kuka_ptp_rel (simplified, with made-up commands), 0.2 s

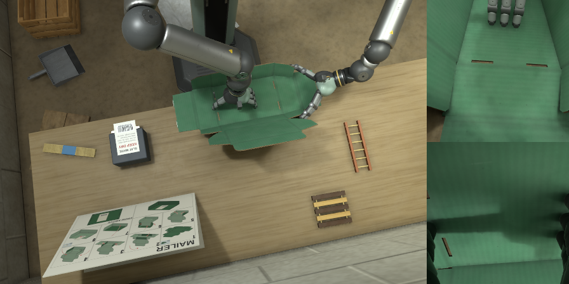R joints 101 11 -123 98 -57 5 86, 496 -40 876, 2 1 -100, 1 100 1, 126, tips 0 -77 144, 23 75 146, 0 75 147, -23 74 146. L joints 74 61 -107 92 -25 42 131, 506 182 898, 0 -86 -50, -100 1 -1, 126, tips 0 103 125, 23 -98 131, 0 -103 128, -23 -93 134. Torso joints 770. Base. Camera 846 -193 2009, -19 4 -98, 19 98 0

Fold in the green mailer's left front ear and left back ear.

L: PTP_REL {A1 -0.10, A2 0.92, A3 0.02, A4 1.14, A5 -0.10, A6 -0.38, A7 -0.23}
L: SET_ring({ring_x 0.0, ring_y 4.4, ring_z 3.4})
